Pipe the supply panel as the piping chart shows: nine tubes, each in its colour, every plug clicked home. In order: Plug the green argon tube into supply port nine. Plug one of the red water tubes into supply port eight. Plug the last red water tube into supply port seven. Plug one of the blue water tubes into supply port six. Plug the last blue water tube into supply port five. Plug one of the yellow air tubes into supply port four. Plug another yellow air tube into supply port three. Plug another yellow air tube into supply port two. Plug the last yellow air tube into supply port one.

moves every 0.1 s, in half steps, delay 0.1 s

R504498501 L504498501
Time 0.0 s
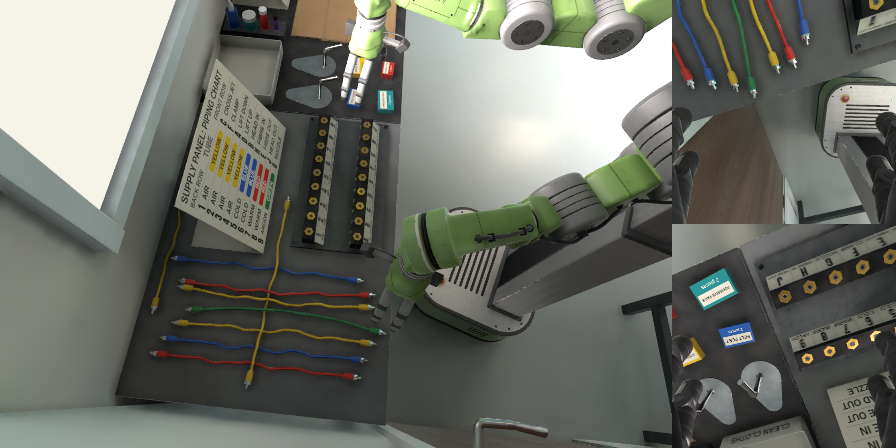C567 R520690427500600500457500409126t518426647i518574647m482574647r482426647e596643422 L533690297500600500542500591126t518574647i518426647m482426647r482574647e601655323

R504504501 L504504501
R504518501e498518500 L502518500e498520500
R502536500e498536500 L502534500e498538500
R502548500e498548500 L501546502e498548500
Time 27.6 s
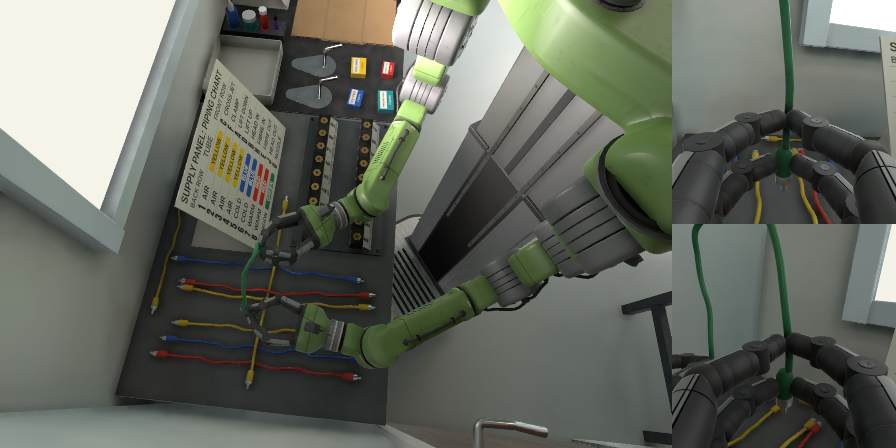C567 R468693320414484451453485587000t518495647i518509647m482511646r482489646e559689417 L462707291404498527527493596000t518508647i518494646m482489645r482511645e593699305

Rt500535474 B467503428
Li500545461 B465503423
Ri500452459 B464503419
B464503418
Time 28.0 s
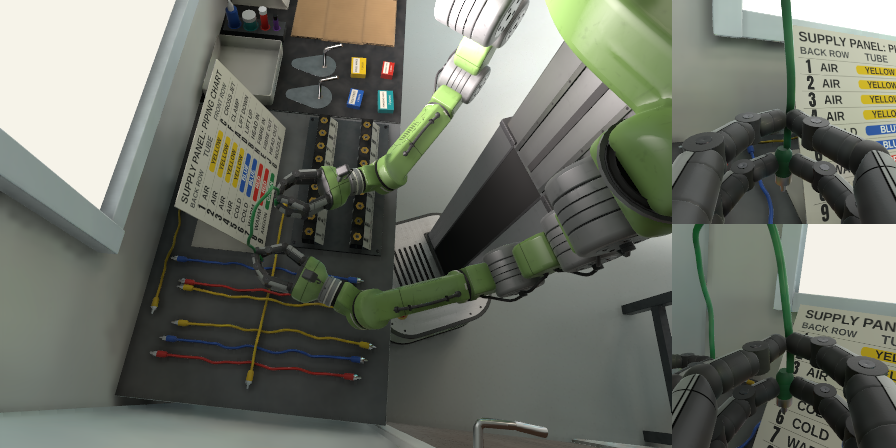C567 R476694349406484470472485595000t518495647i518509647m482511646r482489646e584689426 L464707322411498546546493588000t518508647i518494646m482489645r482511645e594699309

B464503418
Li500545462 B464503421
B466503424
B468502429
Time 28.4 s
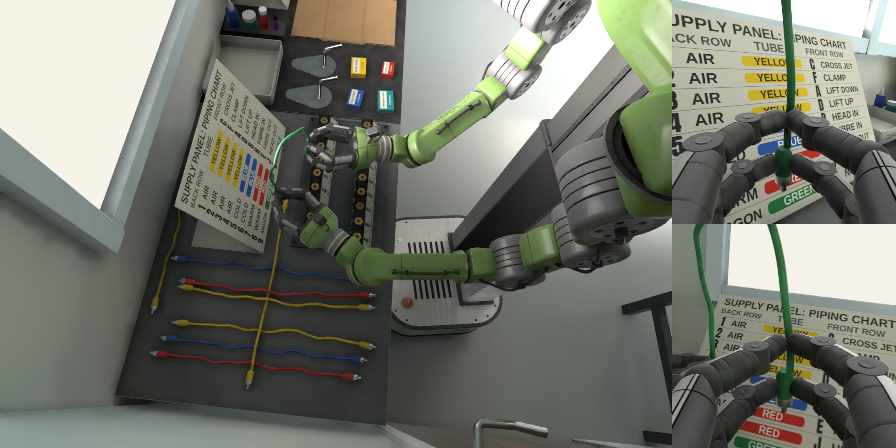C567 R492693380402484493495485599000t518495646i518509648m482511646r482489646e615689429 L474707356425498566566493575000t518508647i518494646m482489645r482511645e597699313

B472502436
B475502444
B479501454
B484500464
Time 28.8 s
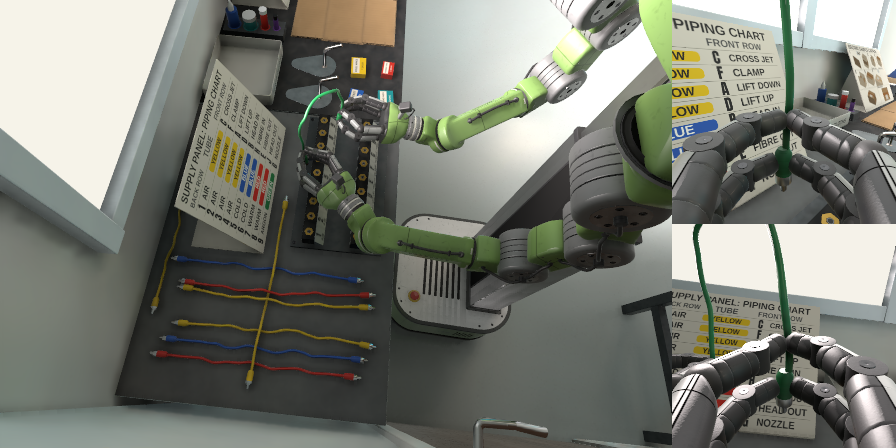C567 R510693402402484511514485598000t518495646i518509648m482511646r482489646e640689426 L488707382439498579579493561000t518508647i518495646m482489645r482511645e600699315

B489500475
B494501486
hold
hold
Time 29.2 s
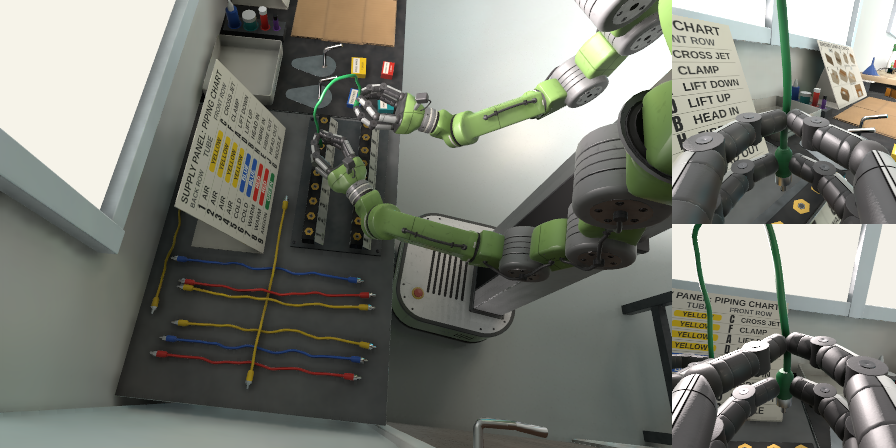C567 R519693410403484519522485596000t518495646i518509648m482511646r482489646e650689423 L495707391445498584583493555000t518508647i518495646m482489645r482511645e602699316

hold
hold
hold
Rt500534475
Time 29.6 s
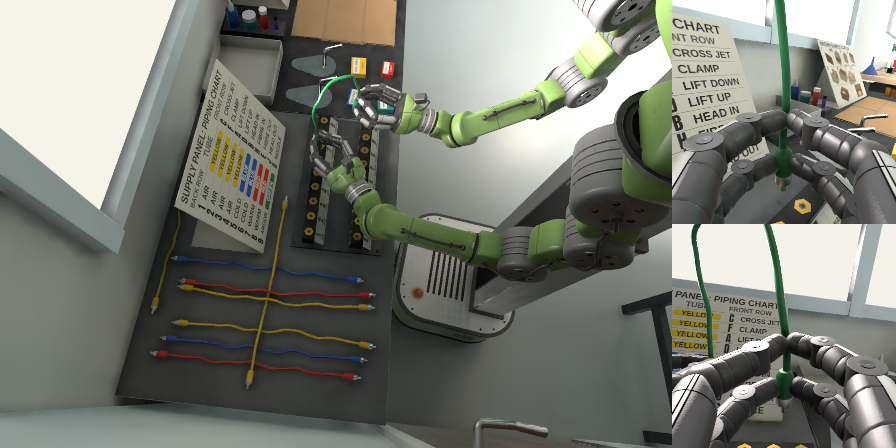C567 R518694410403484519522485596000t518495646i518509648m482511646r482489646e650689423 L494708391445498584583493555000t518508647i518495646m482489645r482511645e602699316

hold
hold
hold
hold
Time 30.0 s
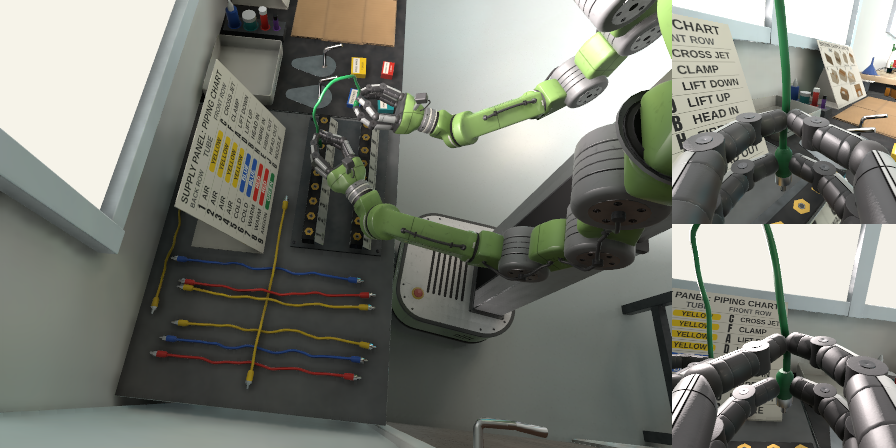C567 R518693410403484519522485596000t518496646i518509648m482511646r482489646e650689423 L494707391445498584583493555000t518508647i518495646m482489645r482511645e602699316

hold
R513510490497498501500 L498500519499512502500
R524522480493498501500 L496502540497524501500
R531534474491496500500 L494502558497532503500
